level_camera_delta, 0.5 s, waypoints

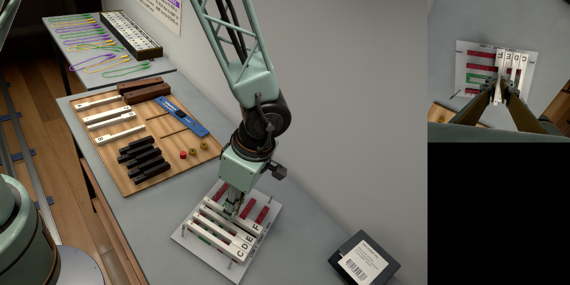R 134 647 428, 0 100 0, -54 0 -84, 11. Base. Camera 732, 9 69 72, 99 -13 0

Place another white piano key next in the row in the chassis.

R500512500500500499496 B500500500
